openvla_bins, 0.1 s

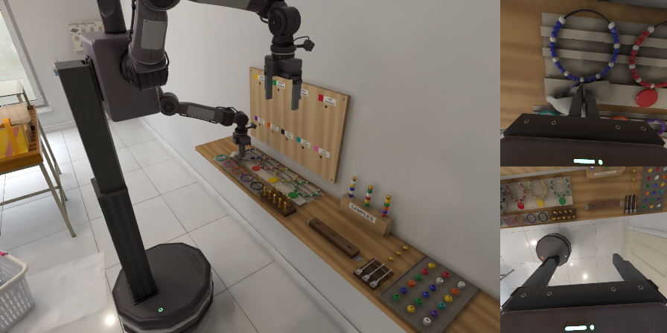R 92 -197 852, 2 86 51, 56 42 -72, 110. L -43 -66 1586, 2 86 51, 57 41 -71, 6. Base. Camera 793, -2 -86 -51

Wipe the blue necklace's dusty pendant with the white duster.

128 128 128 128 128 128 255 125 125 134 128 128 128 14 128 128 128
